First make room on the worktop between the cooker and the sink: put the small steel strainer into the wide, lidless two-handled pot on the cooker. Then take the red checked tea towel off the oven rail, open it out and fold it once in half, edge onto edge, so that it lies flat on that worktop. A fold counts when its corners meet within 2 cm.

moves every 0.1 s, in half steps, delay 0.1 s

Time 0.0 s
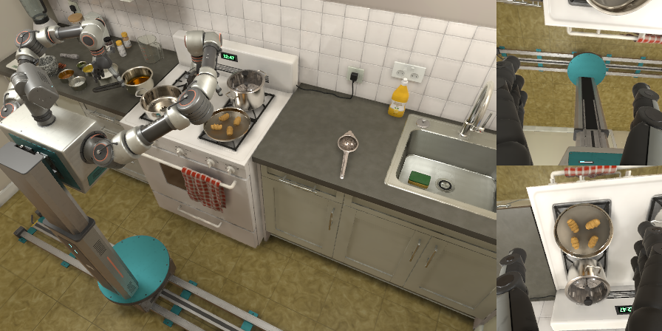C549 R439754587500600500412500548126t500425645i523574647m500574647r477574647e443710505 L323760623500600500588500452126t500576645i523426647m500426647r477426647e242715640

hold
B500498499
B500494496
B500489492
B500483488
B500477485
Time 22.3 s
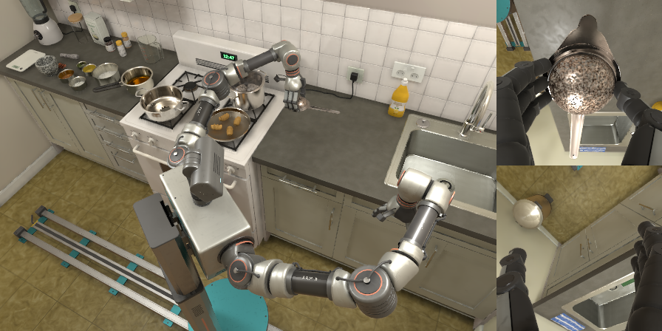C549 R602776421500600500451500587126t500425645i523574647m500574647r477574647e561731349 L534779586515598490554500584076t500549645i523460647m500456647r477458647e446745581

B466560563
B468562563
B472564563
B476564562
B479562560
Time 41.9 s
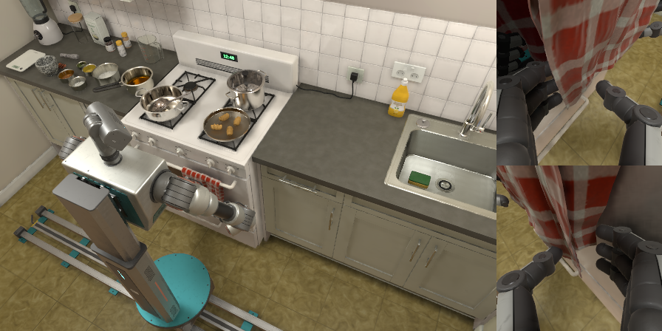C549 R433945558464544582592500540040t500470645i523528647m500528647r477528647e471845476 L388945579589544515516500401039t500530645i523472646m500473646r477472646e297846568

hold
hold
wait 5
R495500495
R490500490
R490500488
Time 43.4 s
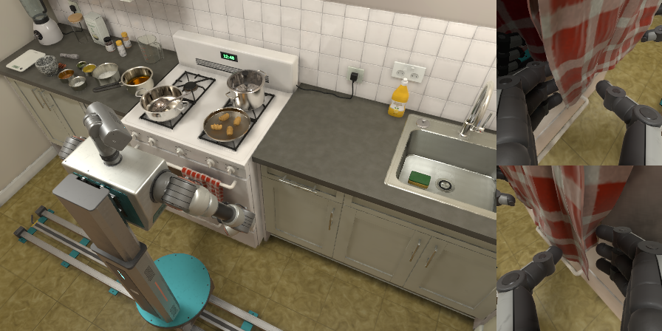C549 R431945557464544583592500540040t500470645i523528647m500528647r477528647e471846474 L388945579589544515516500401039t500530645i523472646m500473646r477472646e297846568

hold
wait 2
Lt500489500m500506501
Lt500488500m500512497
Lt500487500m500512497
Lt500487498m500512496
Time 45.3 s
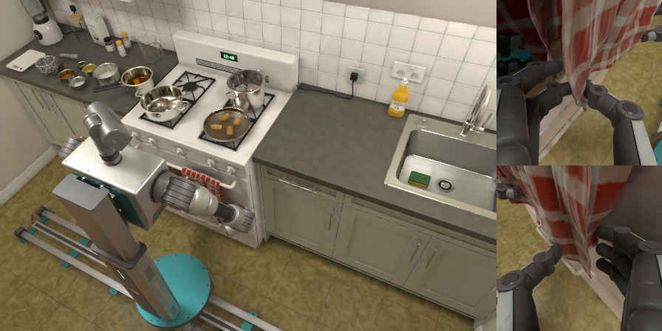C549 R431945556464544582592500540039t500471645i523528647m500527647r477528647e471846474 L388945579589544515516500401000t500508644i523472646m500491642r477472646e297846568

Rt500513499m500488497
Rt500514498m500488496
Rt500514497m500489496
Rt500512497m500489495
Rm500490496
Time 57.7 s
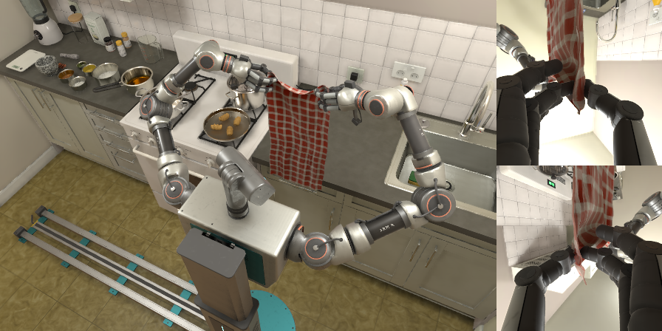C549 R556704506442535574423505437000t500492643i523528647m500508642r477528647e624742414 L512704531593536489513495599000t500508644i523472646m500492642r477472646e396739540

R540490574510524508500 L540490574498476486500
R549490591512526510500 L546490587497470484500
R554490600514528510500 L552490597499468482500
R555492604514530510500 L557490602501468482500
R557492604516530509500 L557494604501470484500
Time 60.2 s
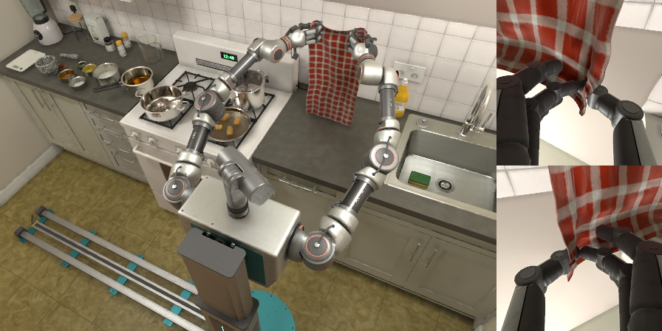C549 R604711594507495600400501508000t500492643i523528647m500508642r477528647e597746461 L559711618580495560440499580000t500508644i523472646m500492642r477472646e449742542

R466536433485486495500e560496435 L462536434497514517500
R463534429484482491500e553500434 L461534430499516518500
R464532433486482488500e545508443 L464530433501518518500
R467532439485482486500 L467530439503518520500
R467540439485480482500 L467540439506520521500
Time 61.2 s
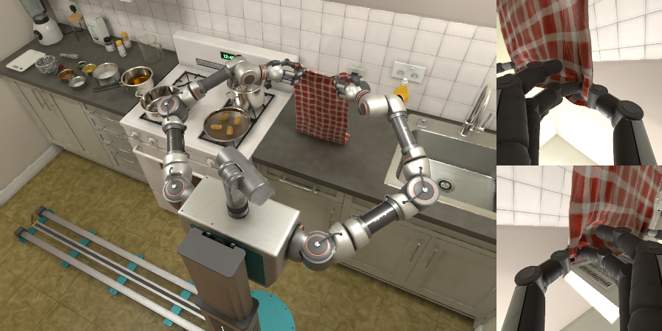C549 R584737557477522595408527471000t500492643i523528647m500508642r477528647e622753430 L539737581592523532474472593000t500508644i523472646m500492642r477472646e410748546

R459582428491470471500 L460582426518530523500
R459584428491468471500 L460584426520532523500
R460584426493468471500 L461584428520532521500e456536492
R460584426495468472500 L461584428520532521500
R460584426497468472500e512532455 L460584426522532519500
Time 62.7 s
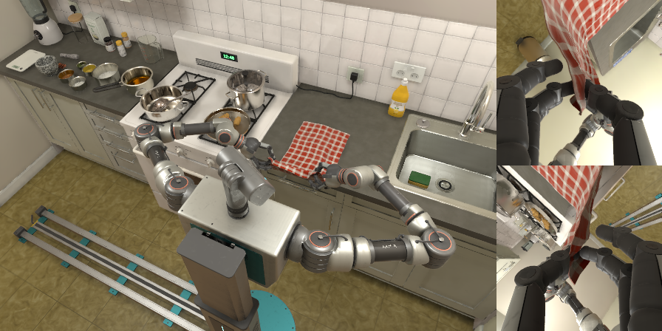C549 R551808496443560556498567426000t500492644i523528647m500508642r477528647e630779396 L506808520578560484561432542000t500508644i523472646m500492642r477472646e378775537

R461582428504468479500 L461582430519532507500
R462576434505470481500e498512486 L464576433517530507500
R468568443505474483500 L467568441517528505500
R476552456504478487500 L476552456513522504500
R484536468503484491500 L484536468509514505500
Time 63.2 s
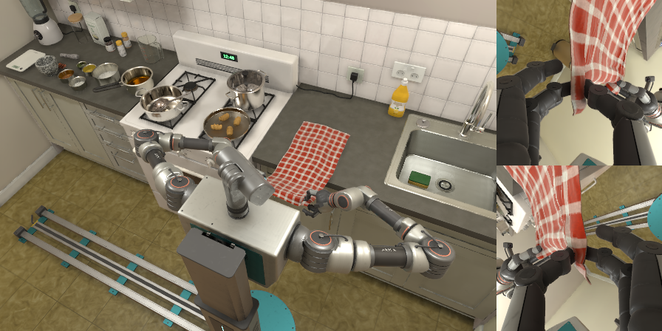C549 R541829478441568544529569434000t500492644i523528647m500508642r477528647e630784390 L496829502569567475571431511000t500508644i523472646m500492642r477472646e375781534

R493518485 L491518485505508503500
R499506496500498498500 L497506496
R500500500
hold
hold
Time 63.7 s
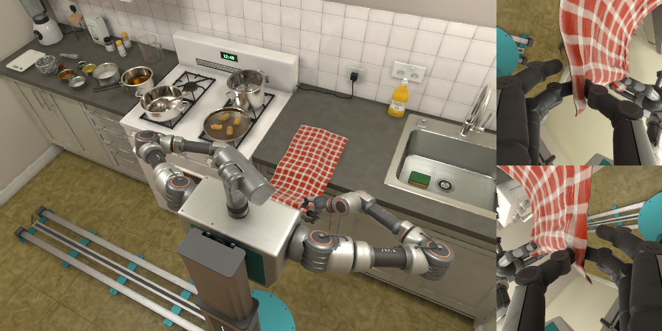C549 R539832475441569542535568436000t500492644i523528647m500508642r477528647e629785389 L495832499567569473573432505000t500508644i523472646m500492642r477472646e375783534

hold
R506488509494506503500 L505488507494494501500
R509476519491514508500 L509476519489486504500
R517462529488522510500 L516462532483478505500
R523450541482530515500 L521450541479470506500
R527442550479536520500 L527442548473464507500
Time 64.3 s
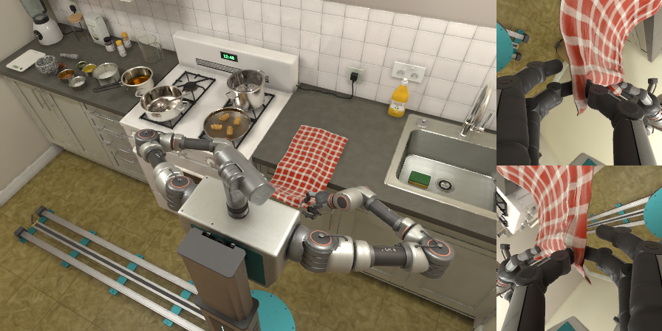C549 R542827479442569543525566429000t500492644i523528647m500508642r477528647e630784391 L497827503568569474573434518000t500508644i523472646m500492642r477472646e376781535

R529438552478540522500 L530436554469460508500e517470513
R530438554476542523500 L530438554467458508500
R530442554476542523500 L530442554468458506500
R529446552478542524500e499474529 L527446552468458506500
R529450550478542526500e500474522 L527450552467458506500
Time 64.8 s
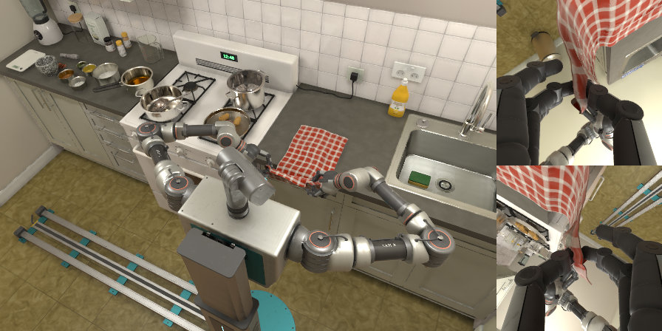C549 R550811493445567549483549414000t500492644i523528647m500508642r477528647e630778398 L505811518571567481563451561000t500508644i523472646m500492642r477472646e380774538

R529456550478542526500 L527454550466458504500
R529462548478542526500 L527460548468460504500
R526466546478540526500 L525466548466460504500
R524470546478540526500 L524472546466458502500
R526478546480542526500 L524478546466458502500
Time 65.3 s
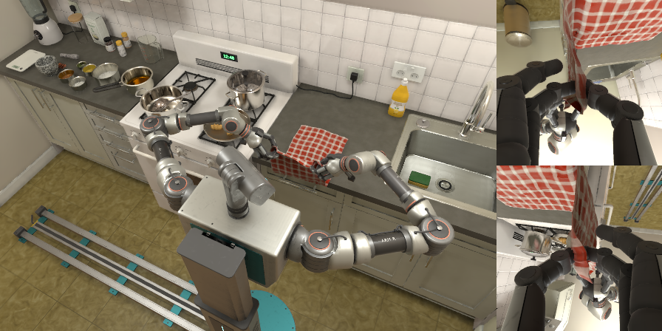C549 R557799507449566556441521422000t500492644i523528647m500508642r477528647e630773404 L512799531574566488534479592000t500508644i523472646m500492642r477472646e386769541

R526482544480542526500 L524482544466458502500
R526486542481542528500 L524486544468460502500
R524490543481540530500 L524490544467460500500
R524496544481540530500 L524496544465460500500e519486507
R526500544481540530500e496488523 L524500544464460500500
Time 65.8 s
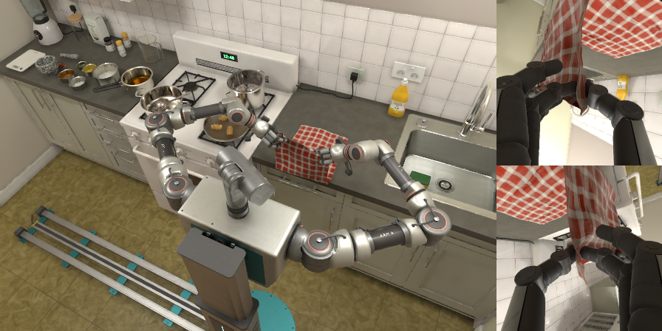C549 R564794519455564562414488450000t500492644i523528647m500508642r477528647e629770411 L519794544576565496496511599000t500508644i523472646m500492642r477472646e392766543

R526508544483540529500 L524506544465460498500
R526514546483540529500 L524514546465460498500
R524526546483540531500 L526526546463460498500
R527534548483540531500 L527534548463460496500
R529542550484538533500 L527540550464462494500
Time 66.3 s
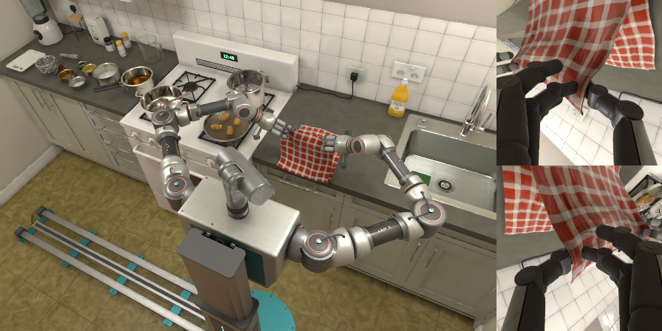C549 R572797532460563567411456489000t500492644i523528647m500508642r477528647e627769418 L526797557577564502461544581000t500508644i523472646m500492642r477472646e399765546

R529542550486536533500 L527544552464462494500
R526542546487534529500 L525542548467466496500
R523538541488530526500 L521538541473472497500
R517528529491520520500 L515528530481480495500
R511518518496512511500 L510518521487486496500
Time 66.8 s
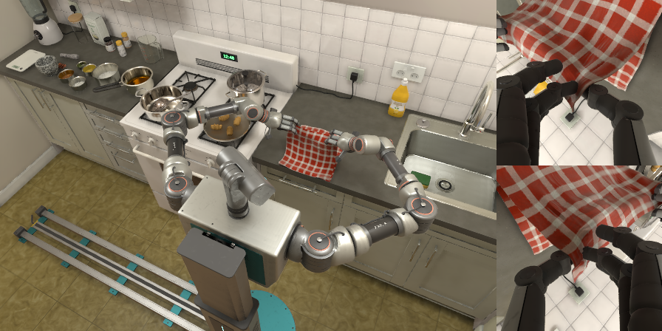C549 R579808545464562570429433523000t500492644i523528647m500508642r477528647e625775425 L533808570578562507442567547000t500508644i523472646m500492642r477472646e407770547

R506508509499508504500 L506508509
hold
hold
L498500500500498500500
R500500500
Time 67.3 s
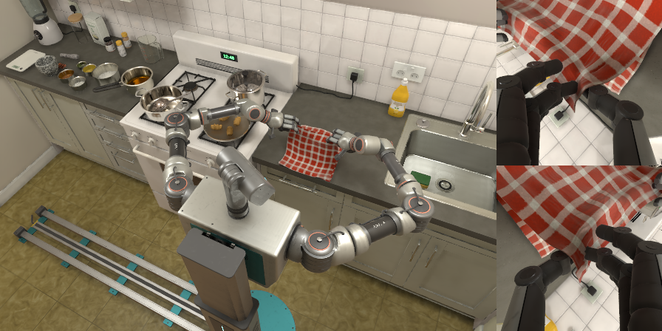C549 R581811548465562571435430529000t500492644i523528647m500508642r477528647e624776427 L535811573578562508441570539000t500508644i523472646m500492642r477472646e408772548

hold
hold
hold
R506508509499502504500 L506508511498498500500
R512518522497504507500 L512518524494496499500
R519532537495508509500 L521530539489492498500
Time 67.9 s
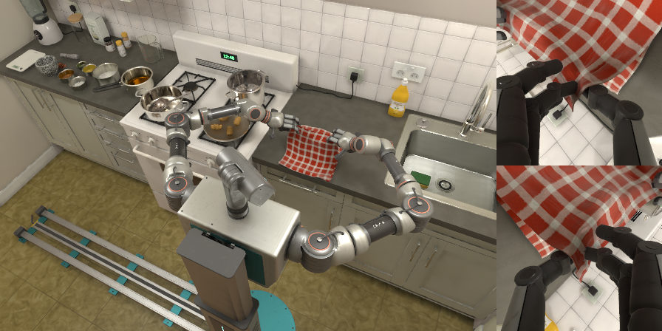C549 R582812549465562571436429530000t500492644i523528647m500508642r477528647e624777427 L535812574578562509440571537000t500508644i523472646m500492642r477472646e409772548

R524540546494510513500 L525538550487490498500
R527544550493512516500 L526542556486488498500
R529544550494514513500 L528542554486488498500
R529546550494514513500 L527544552486488498500
R527548548494512513500 L525548552485486497500
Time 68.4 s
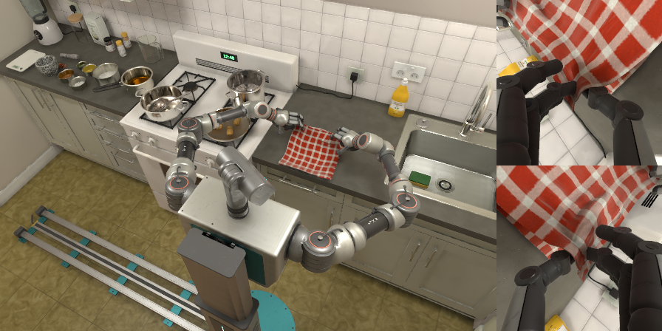C549 R589823562464561570449424540000t500492644i523528647m500508642r477528647e618785437 L543823588578562508438575522000t500508644i523472646m500492642r477472646e420781548

R526548546494512511500 L525550550485486497500
R526550542494512511500 L522550547487488498500
R520542533495510509500 L519542537492490499500
R515532526497508507500 L515532526494490499500
R511522518499506504500 L510522521494492499500
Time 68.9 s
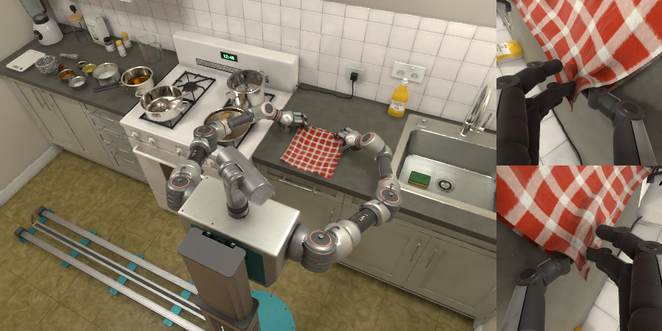C549 R595835573464561570462422549000t500492644i523528647m500508642r477528647e607793449 L549835600578562508438578506000t500508644i523472646m500492642r477472646e436791545

R508516511498506502500 L507516515496496499500
R505508507 L504508510
L500502502500498500500
R502498500500500500500 L498500500
R502498498m500490496
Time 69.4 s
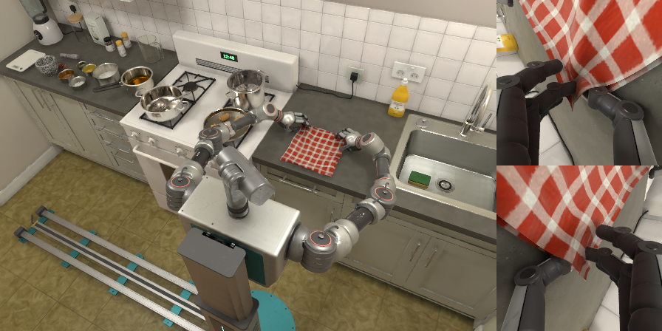C549 R596838576465561571465421551000t500492644i523528647m500508642r477528647e603795453 L550838602578561508438579502000t500508644i523472646m500492642r477472646e442794543

hold
hold
R498500500 L492500503
R494500501m500490495 L489500506
R494498501 L491500506
hold
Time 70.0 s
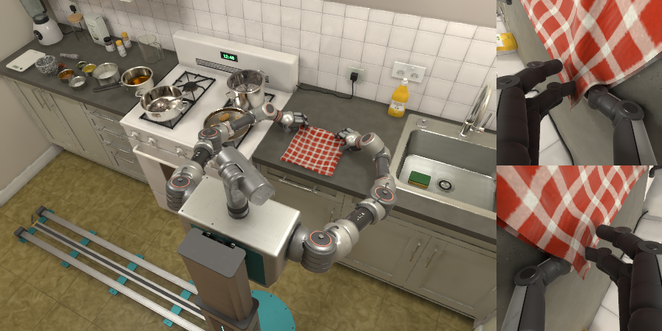C549 R595838576465561571465421551000t500492644i523528647m500508642r477528647e603795453 L549838603578561509438579502000t500508644i523472646m500492642r477472646e441794543

hold
hold
R500496502t500488501i500489500m500511505r500489500 L502494500t500512501i500511500m500489506r500511500
R498492502t500486501m500513506 L502490500t500515501m500487506
R496490503t500485501m500515506 L504490499t500515501i500509500m500485507
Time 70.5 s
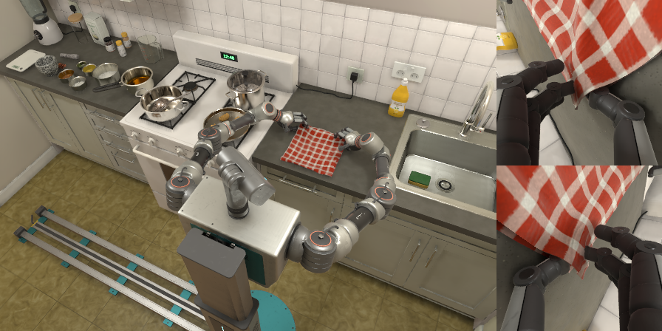C549 R595838576465561571465421551005t500488644i523523647m500511644r477524647e603795453 L549837603578561509438579502005t500512644i523477647m500489644r477477647e441794544

R496490503t500495501m500504502 L504490499t500506500m500495501r500504500
R498492502t500501500m500499499 L504492499t500499500m500501499
R498496502t500503500m500497499 L502494500
Rm500498499 L502498500m500502499
R500500500 L500500502
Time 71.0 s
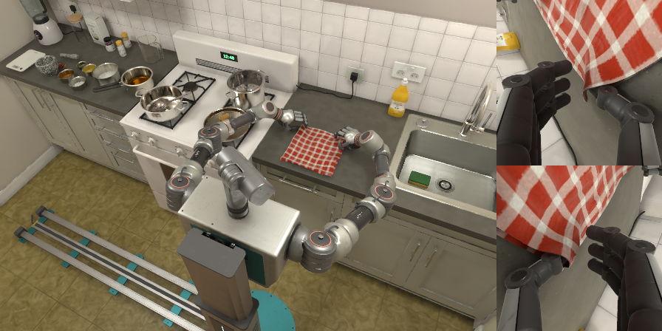C549 R595836577465561571465421551020t500481645i523517647m500518647r477517647e603794453 L550835603578561509438579502020t500520645i523483646m500482647r477483646e441792544

R512500500500502500500 L494500509500498500500m500501500
R522498498500506500500m500499500 L487498517500494500500
R526498499500508500500 L486498523500492500500
R528498499500508500500 L484500523500492500500
R530498499500506500500 L482498524500494500500
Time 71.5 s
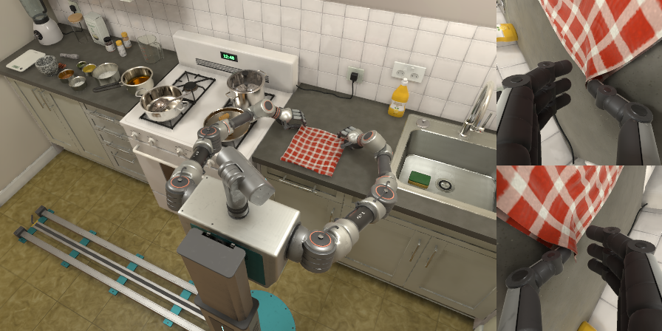C549 R599835576468561572467421552018t500481645i523517647m500517647r477517647e604793453 L547835607578561512438579499018t500519645i523483646m500483647r477483646e441792544

R532494496500506500500 L479494522500494500500
R532482484500504498500 L469482520502496502500
R532466472501500494500 L457468512505500503500
R521452460501494492500 L454452494507506505500
R506446452499490492500 L458444479507510507500
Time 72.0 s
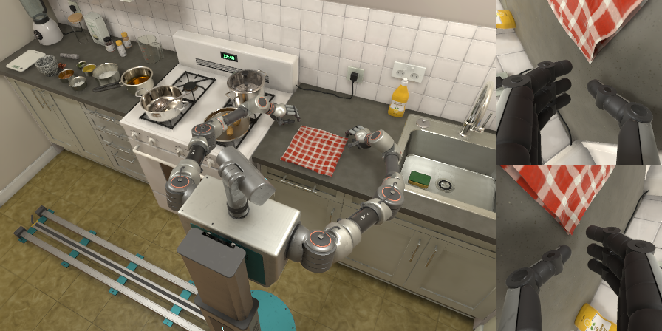C549 R608830572472562573466422553018t500481645i523517647m500517647r477517647e608791449 L539830612577562516437578500018t500519645i523483646m500483647r477483646e435789546

R497454460499492492500 L469456475505508505500
R494472475499494496500 L482472481503506504500
R496488489 L492486491
R500498498498498500500
hold
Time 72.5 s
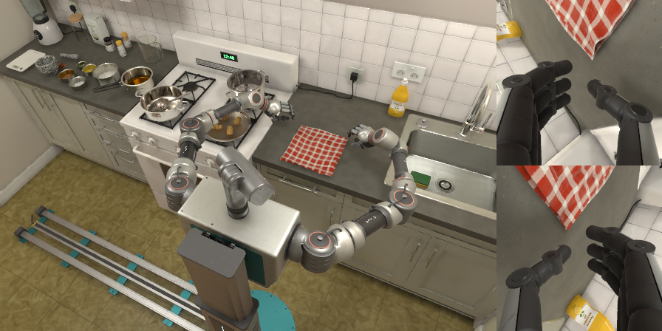C549 R607822564470564571460424552018t500481645i523517647m500517647r477517647e616784440 L533821607575564514434575506018t500519645i523483646m500483647r477483646e423782548

hold
hold
L500500500
L505504495
L513508483498498498500
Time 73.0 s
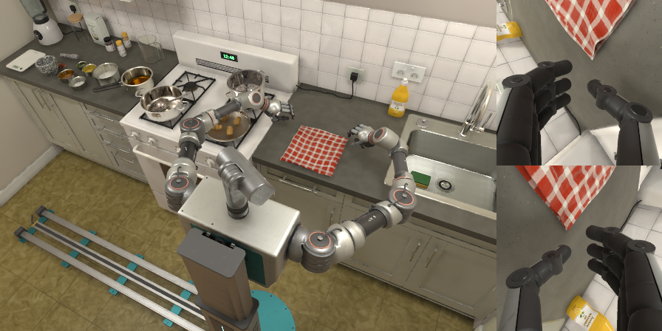C549 R607822564470564571460424552018t500481645i523517647m500517647r477517647e616784441 L533821607575564514434575506018t500519645i523483646m500483647r477483646e423782548

L521512472496496499500
L524514465496496499500
L526514461496496499500
L526516463496496501500
L528516465496496501500
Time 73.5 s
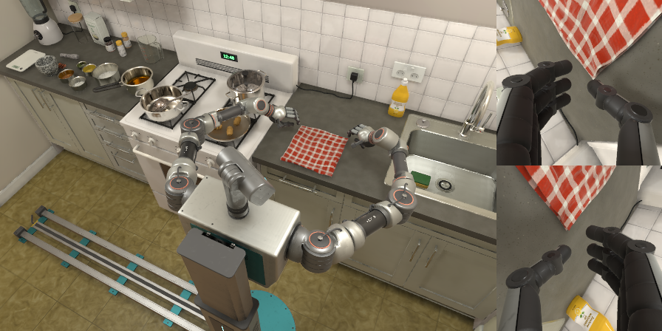C549 R607822565470564571460424552018t500481645i523517647m500517647r477517647e616784441 L539825598575564514435576501018t500519645i523483646m500483647r477483646e423782548

L528518465496496499500
L527522471496496499500
L525532490
L520536509500498500500
L514534524500496498500
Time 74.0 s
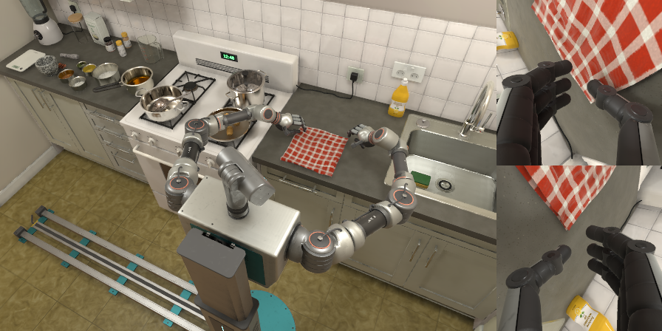C549 R607822564470564571460424552018t500481645i523517647m500517647r477517647e616784441 L546832592575564515435576497018t500519645i523483646m500483647r477483646e428783547

L512524534500494498500
L511512541500492498500
L510502545502488498500
L510500547502488498500
L510500547502488498500
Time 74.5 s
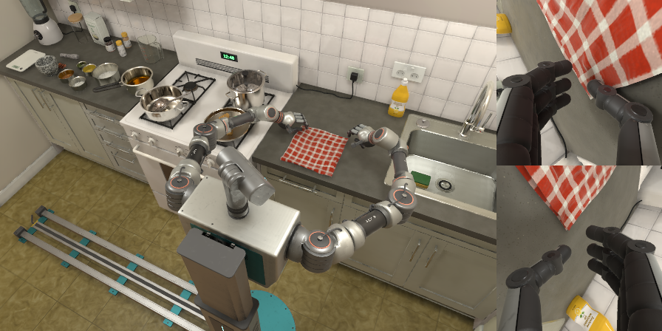C549 R607822565470564571460424552018t500481645i523517647m500517647r477517647e616784441 L549836603575563520437577492018t500519645i523483646m500483647r477483646e436789546

L508502547502488498500
L506496544502488498500
L503488538502490500500
L493476528502492500500
L482466513
